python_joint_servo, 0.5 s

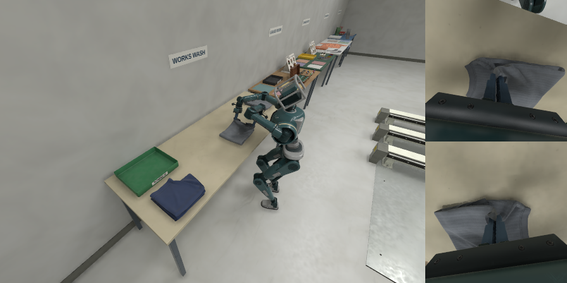R joints 87 51 -84 97 -89 81 -115, 508 -218 102, 12 19 -97, -33 -92 -22, 3. L joints 108 -15 -100 96 -85 81 90, 307 -143 105, 22 5 -97, 33 94 12, 5. Torso joints 321. Base. Camera 216 1428 1110, 25 -74 -62, -95 -31 -2
right.servo_j([1.510, 0.896, -1.463, 1.694, -1.551, 1.409, -2.002])
right.gripper.move(0.003)
left.servo_j([1.878, -0.263, -1.738, 1.679, -1.491, 1.421, 1.575])
left.gripper.move(0.005)
torso.move(0.321)
base.move(0.000, 0.000, 0.000)

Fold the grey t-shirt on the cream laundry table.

right.servo_j([1.395, 1.033, -1.454, 1.725, -1.539, 1.256, -2.127])
right.gripper.move(0.000)
left.servo_j([1.798, -0.414, -1.794, 1.517, -1.521, 1.432, 1.569])
left.gripper.move(0.003)
